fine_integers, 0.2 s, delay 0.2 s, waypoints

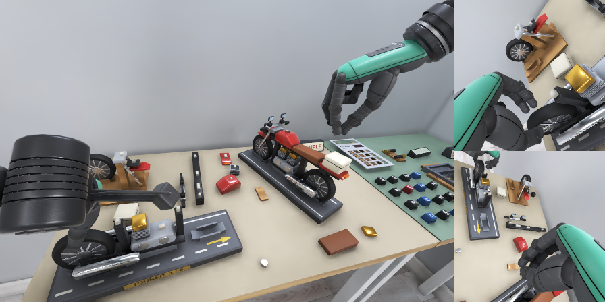R 467 -301 287, 0 0 -100, 58 82 0, 0, tips 16 44 124, 24 53 126, 5 50 125, -10 42 60, -21 40 55. L 467 142 118, -2 35 -94, -99 -12 -2, 28, tips 15 -25 124, 24 -68 125, 7 -68 125, -10 -40 65, -22 -39 59. Base. Camera 219 -24 422, 80 -24 -54, -24 -97 7
46716,-30092,28659,-9478,-29922,21,0,1575,4351,12352,2389,5322,12551,546,4994,12538,-993,4186,6012,-2105,4023,5461,46711,14156,11758,-21474,19051,3657,2829,1482,-2482,12422,2381,-6834,12538,661,-6787,12516,-1000,-4031,6500,-2182,-3941,5864,0,0,0

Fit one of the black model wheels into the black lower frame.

46715,-30106,28602,-9479,-29919,23,0,1560,4564,12311,2385,5217,12521,530,4886,12422,-1001,4177,5970,-2092,4027,5438,46668,14192,12730,-21810,19363,3184,2193,1483,-2882,12422,2381,-6434,12538,661,-6387,12516,-1000,-4025,6618,-2109,-3908,5824,21,-4,1
